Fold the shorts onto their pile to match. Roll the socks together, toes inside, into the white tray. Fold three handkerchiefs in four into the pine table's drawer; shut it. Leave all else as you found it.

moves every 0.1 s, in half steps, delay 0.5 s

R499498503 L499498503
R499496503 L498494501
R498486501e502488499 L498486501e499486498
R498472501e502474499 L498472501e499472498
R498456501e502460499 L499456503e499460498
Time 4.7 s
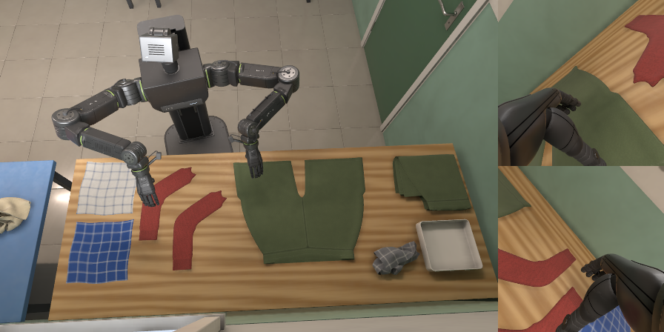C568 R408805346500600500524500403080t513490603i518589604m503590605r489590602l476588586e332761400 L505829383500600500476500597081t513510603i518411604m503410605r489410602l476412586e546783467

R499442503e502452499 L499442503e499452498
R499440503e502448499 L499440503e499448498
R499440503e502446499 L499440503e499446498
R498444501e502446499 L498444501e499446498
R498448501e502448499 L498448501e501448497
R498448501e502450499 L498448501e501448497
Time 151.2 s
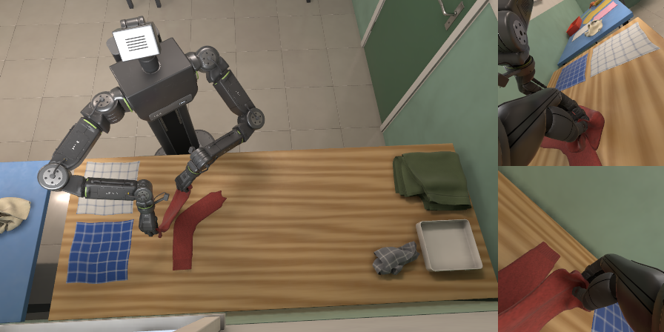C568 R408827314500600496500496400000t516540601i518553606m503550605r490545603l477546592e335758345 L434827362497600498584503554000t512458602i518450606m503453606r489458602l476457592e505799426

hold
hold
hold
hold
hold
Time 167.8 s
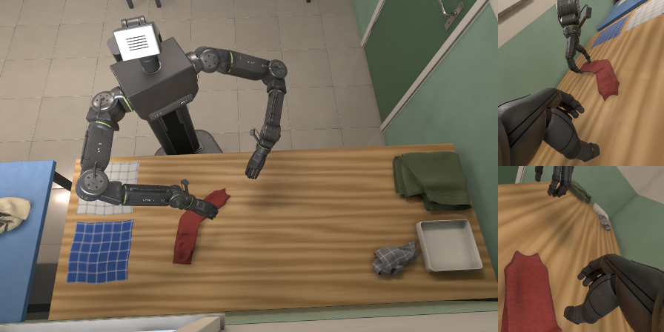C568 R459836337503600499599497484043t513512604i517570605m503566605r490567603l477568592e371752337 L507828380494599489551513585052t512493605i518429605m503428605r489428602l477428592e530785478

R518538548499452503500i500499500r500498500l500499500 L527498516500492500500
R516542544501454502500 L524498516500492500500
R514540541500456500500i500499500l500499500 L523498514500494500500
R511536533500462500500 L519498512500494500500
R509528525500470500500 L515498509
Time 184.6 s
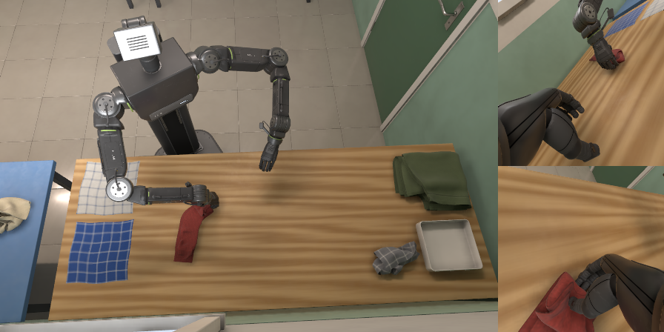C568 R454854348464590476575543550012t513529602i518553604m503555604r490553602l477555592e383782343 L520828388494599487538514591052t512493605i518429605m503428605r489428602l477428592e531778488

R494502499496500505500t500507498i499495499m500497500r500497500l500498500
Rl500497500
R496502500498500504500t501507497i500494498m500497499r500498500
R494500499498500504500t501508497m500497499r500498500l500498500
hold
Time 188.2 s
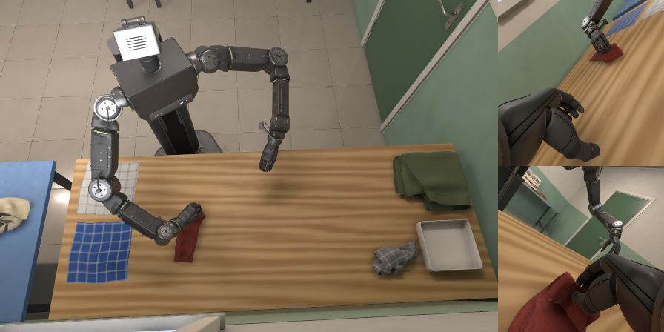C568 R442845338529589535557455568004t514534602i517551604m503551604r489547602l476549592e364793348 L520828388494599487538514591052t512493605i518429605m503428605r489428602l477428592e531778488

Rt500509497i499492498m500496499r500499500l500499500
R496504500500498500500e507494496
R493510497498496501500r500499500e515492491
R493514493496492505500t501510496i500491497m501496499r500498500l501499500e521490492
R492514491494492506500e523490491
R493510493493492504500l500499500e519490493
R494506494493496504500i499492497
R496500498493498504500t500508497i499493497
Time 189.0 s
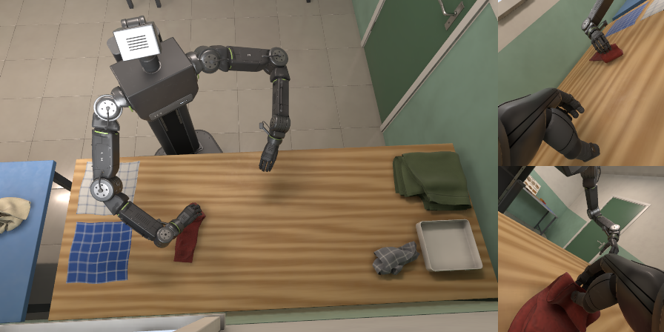C568 R442846338530588536556453569003t514534603i517550606m503550605r489546602l476547592e365793347 L520828388494599487538514591052t512493605i518429605m503428605r489428602l477428592e531778488

R494500499t499503499i499496498m500498499r500503500l500503500
R497498499495498503500t499494501i500502500m500503500r500508500l500506500
R497498499t498492501i500503500m500504500l500506500
R497496499495498503500t499490501i500505500m500506500r500508500l499508500
Rt499491501i500505500r500506500l500507500
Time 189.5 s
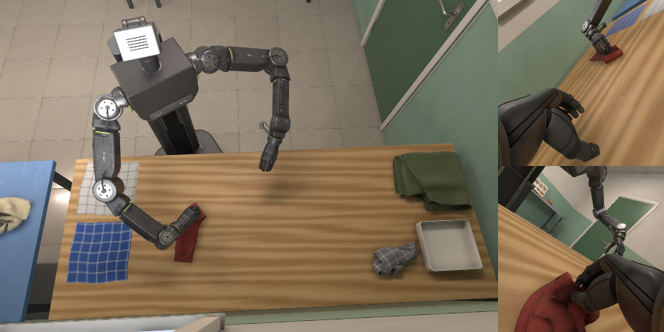C568 R441848336525591534554458573003t514534603i518550605m504550605r489544602l477546592e367791346 L520828388494599487538514591052t512493605i518429605m503428605r489428602l477428592e531778488

R496496498495500503500i500504500m500504500r500505500l501506500e500488493
R496498498495500503500t500496500i500504500m500504500r500505500l501505500
R495498496493498504500t500497500i500504500m500504500r500505500l500505500
R495498496491498505500t500497500i500504500m500504500r500504500l500505500
R491498494489498509500t500496500i500504500m500504500r500504500l500504500
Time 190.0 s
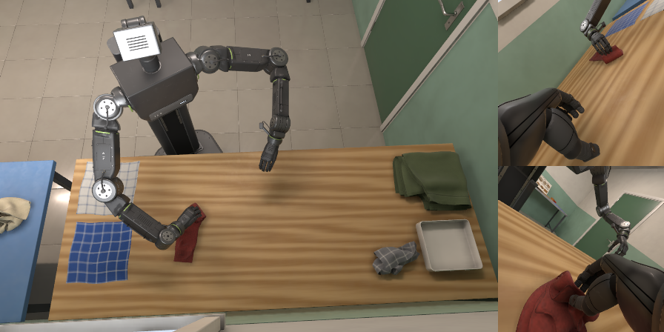C568 R440848335523592531554461575014t513527604i518553605m504553605r489552602l476553592e367790346 L520828388494599487538514591052t512493605i518429605m503428605r489428602l477428592e531778488

R488498488484496512500t500496500i500504500m500504500r500504500l500504500
R486498485481496514500t500496500i500504500m500504500r500504500l500504500
R486500481478494514500t500496500i500504500m500504500r500504500l500504500
R484502477479496515500t500496500i500504500m500504500r500504500l500504500
R483506476479496515500
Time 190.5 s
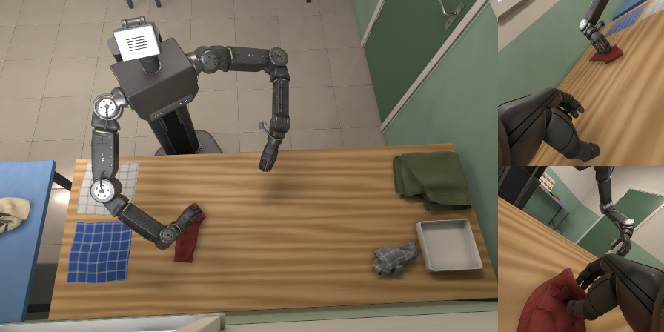C568 R440848334520594528554466577027t512519605i518560605m504560605r489560602l477562592e366788344 L520828388494599487538514591052t512493605i518429605m503428605r489428602l477428592e531778488

R484506477481496514500t500497500i500502500m500502500r500503500l500502500
R488502484481498512500
R492494491483500511500t500498500i500501500m500501500l500501500
R494484499485502509500i500501500
R497474502486502508500i500501500m500501500r500501500l500501500
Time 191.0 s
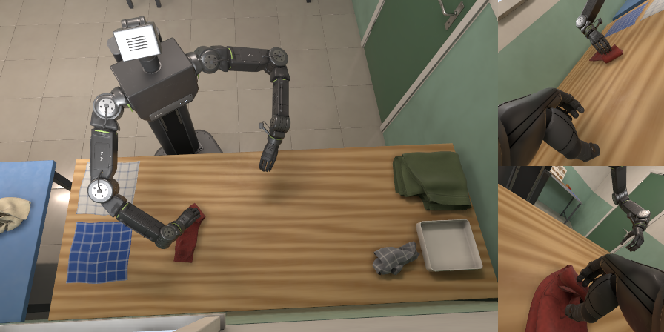C568 R437848330509599514554484582040t512513605i518566605m504566605r489566602l477568592e366784343 L520828388494599487538514591052t512493605i518429605m503428605r489428602l477428592e531778488

R498464501488502507500t501499500i500501500
R498462501490504506500i500501500m500501500l500501500e492470491
R499460503491504505500i500501500
R499464503493502504500t500499500i500501500m500501500r500501500l500501500
R498468501495502503500
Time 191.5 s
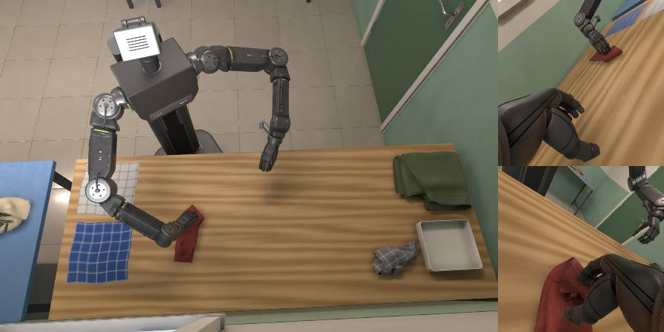C568 R435849326501600502555498584044t512511605i518568605m504568605r489569602l477570592e365781342 L520828388494599487538514591052t512493605i518429605m503428605r489428602l477428592e531778488

R498478501497500502500t500499500
R498486501
hold
hold
hold
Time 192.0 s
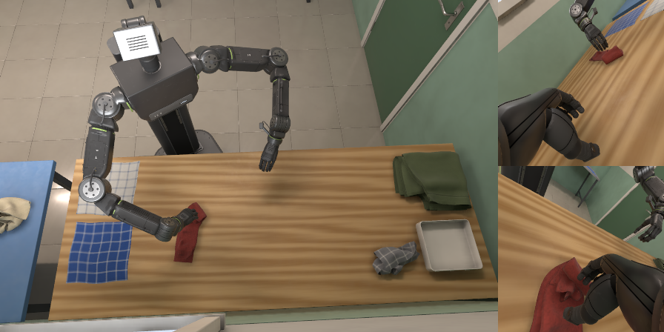C568 R434840326496600494556507582047t513510605i518569605m504569605r489570602l476572592e362775340 L520828388494599487538514591052t512493605i518429605m503428605r489428602l477428592e531778488

hold
hold
hold
R506504513502508499500m500499500r500499500l500499500
R515508524503516498500t500501500m499500500r500498500l500498500
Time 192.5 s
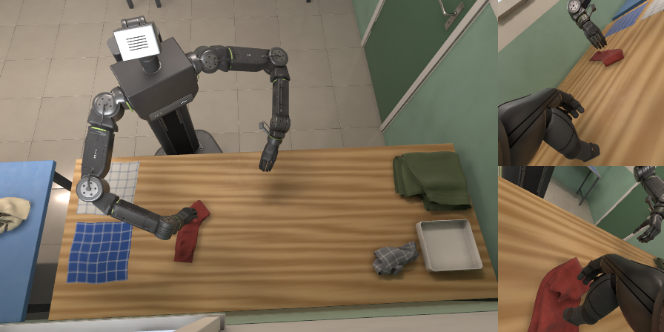C568 R434838326495600493556509582047t513509605i518569605m504570605r489570602l476572592e361774340 L520828388494599487538514591052t512493605i518429605m503428605r489428602l477428592e531778488

R523512537506524494500t500505500i500497500m500499500
R526514543507528493500t500502500i500498500m500498500r500498500
R523518542507530493500t500504500i500497500l500499500
R520520537507530493500t499500500i500499500m500498500
R513520525506522494500t500499500
R507522515504514495500t500499500
R501522506
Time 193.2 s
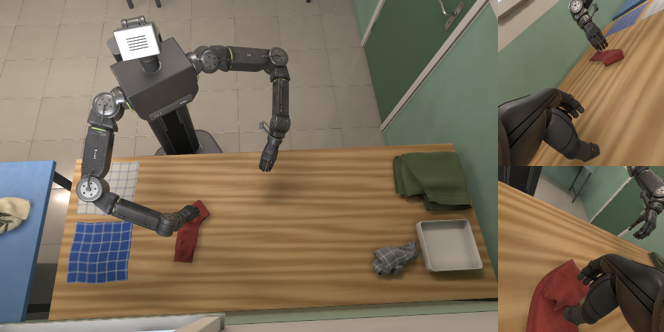C568 R437840330496600495564506577045t513511605i518568605m503569605r489568602l477570592e361775340 L520828388494599487538514591052t512493605i518429605m503428605r489428602l477428592e531778488

R500526504
R499526503500502500500
R499526503e512508500
R499524503
R499522503499502498500
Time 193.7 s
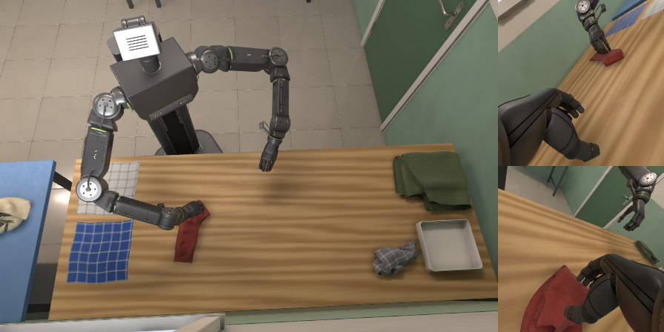C568 R441844336500600500576500565042t513512605i518567605m503567605r489568602l477569592e358779342 L520828388494599487538514591052t512493605i518429605m503428605r489428602l477428592e531778488

R499518503
R498514501
R498508501
hold
hold
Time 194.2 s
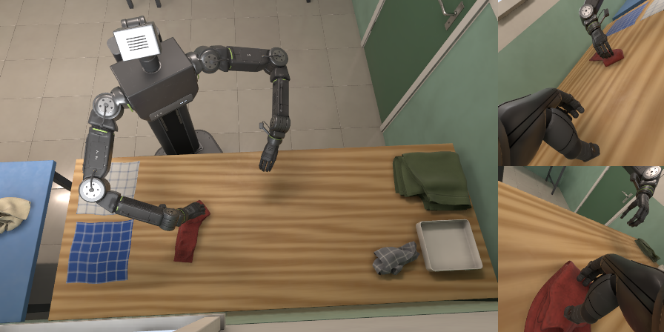C568 R441850337500600500577500564042t513512605i518567605m503567605r489568602l477569592e359781342 L520828388494599487538514591052t512493605i518429605m503428605r489428602l477428592e531778488

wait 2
R498500501t500503500i500498500m500499500r500495500l500496500
R497500499t501509499i500495500m500498500r500494500l500494500
R496500500t501515497i500492499m500496499r500494500
R494500499t501515497i500492499m500495499r500495500l500495500
R494500499t500512497i500492499m500494499r500495500l500496500
R494500499t500507499m500495500r500496500l500495500
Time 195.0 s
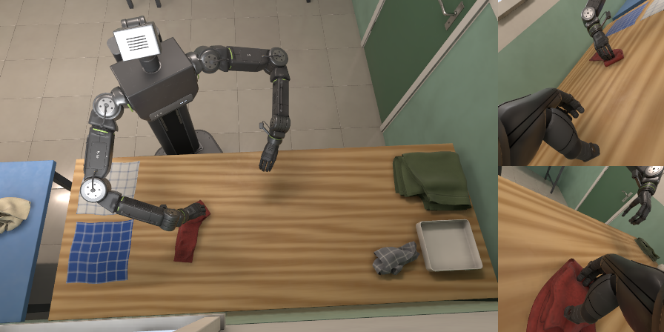C568 R441852337500600500577500563042t513512605i518567605m503567605r489567602l477569592e360782343 L520828388494599487538514591052t512493605i518429605m503428605r489428602l477428592e531778488

R494500499i500495500m500496500r500496500l500495500
R494500499m500497500r500496500
R494500499t500500501m500497500r500496500l501496500
R493500497t500499501r500496500l501497500
Rt500498501r500496500l500497500
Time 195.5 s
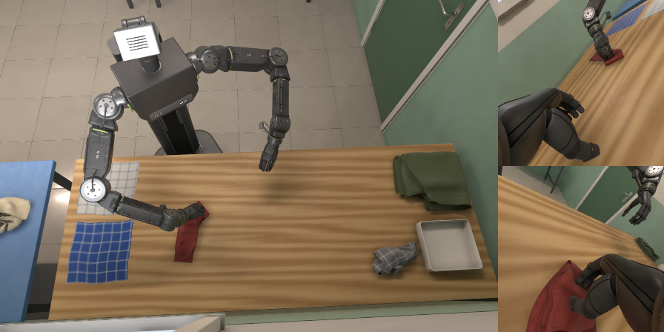C568 R441853336500600500577500564019t514528602i518558604m503561604r489560602l476561592e359782343 L520828388494599487538514591052t512493605i518429605m503428605r489428602l477428592e531778488

R493498497t500499500i500499500m500498500l500497500
R493498497
R493498497t500502500i500498500
R493500497t500507498i500496499m500498500r500499500
Rt500508498i500495499m500497500
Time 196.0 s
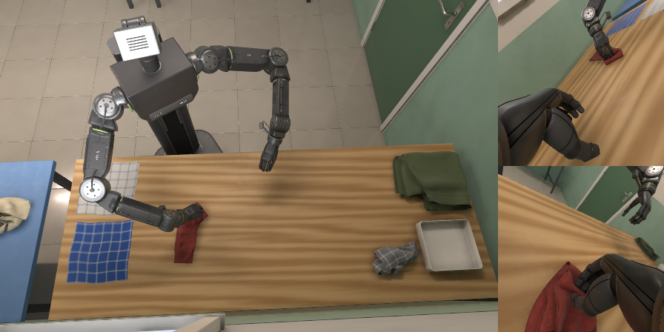C568 R440853336500600500577500564012t513530602i518554605m503556604r489554602l477555592e359782343 L520828388494599487538514591052t512493605i518429605m503428605r489428602l477428592e531778488

R494500499t500508498i499495499r500498500l500499500
R494500499i499496499m500497499r500498500l500498500
R493500497t501505499i500496499m500497499r500497500l500497500
Ri500495499
R496498498t501505498
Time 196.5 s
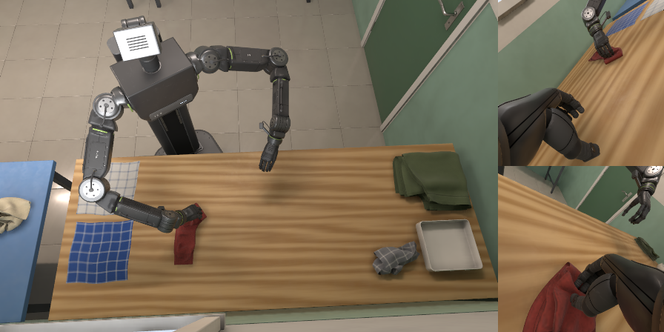C568 R439853335500600500577500563009t513531602i518552604m504554604r489551602l477552592e358782343 L520828388494599487538514591052t512493605i518429605m503428605r489428602l477428592e531778488

R496498498m500498500r500498499l500498500
Rt501506498i500495498m500497500
R494500499
Rr500499500
Ri499494498m500497499r500498500l500499500
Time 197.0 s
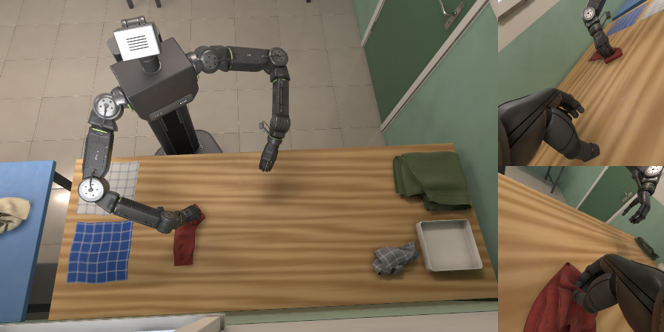C568 R438853334500600500577500563001t513536602i518549604m503550604r489548603l477550592e358782343 L520828388494599487538514591052t512493605i518429605m503428605r489428602l477428592e531778488

Rt501507497
hold
hold
R499492503
R502486503
